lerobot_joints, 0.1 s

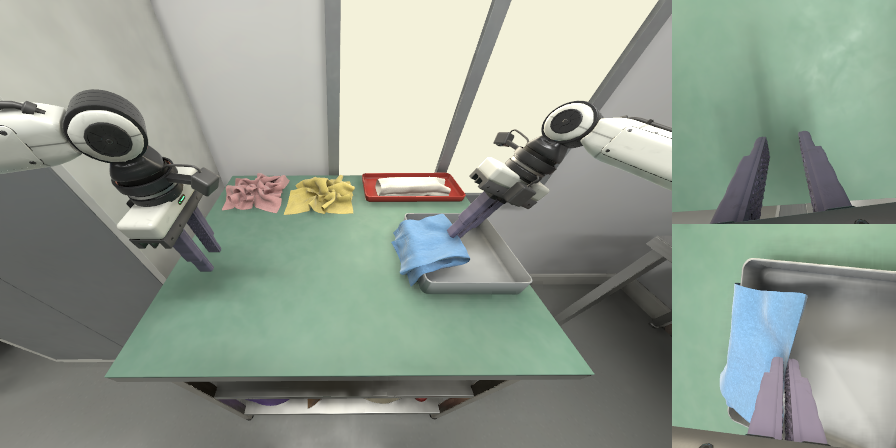R joints 91 55 -88 80 110 -84 24, 522 -279 88, 0 38 -92, 0 -92 -38, 4. L joints 114 56 -107 115 98 -84 -33, 432 250 109, 10 1 -99, -99 0 -10, 33. Torso joints 301. Base. Head 0 43. Camera 153 0 455, 73 0 -68, 0 -100 0
{"right_j1.pos": 91.0, "right_j2.pos": 55.4, "right_j3.pos": -87.5, "right_j4.pos": 80.2, "right_j5.pos": 110.4, "right_j6.pos": -84.0, "right_j7.pos": 24.3, "right_grip.pos": 3, "left_j1.pos": 113.7, "left_j2.pos": 56.3, "left_j3.pos": -106.8, "left_j4.pos": 115.2, "left_j5.pos": 97.8, "left_j6.pos": -84.4, "left_j7.pos": -33.2, "left_grip.pos": 26, "t1.pos": 301.0, "forward.pos": 0.0, "left.pos": 0.0, "turn_left.pos": 0.0, "pan.pos": 0.0, "tilt.pos": 42.9}

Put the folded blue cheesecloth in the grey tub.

{"right_j1.pos": 88.3, "right_j2.pos": 57.3, "right_j3.pos": -86.8, "right_j4.pos": 77.7, "right_j5.pos": 111.7, "right_j6.pos": -83.2, "right_j7.pos": 19.3, "right_grip.pos": 5, "left_j1.pos": 113.6, "left_j2.pos": 56.3, "left_j3.pos": -106.9, "left_j4.pos": 115.2, "left_j5.pos": 97.8, "left_j6.pos": -84.4, "left_j7.pos": -33.1, "left_grip.pos": 26, "t1.pos": 301.0, "forward.pos": 0.0, "left.pos": 0.0, "turn_left.pos": 0.0, "pan.pos": 0.0, "tilt.pos": 42.9}
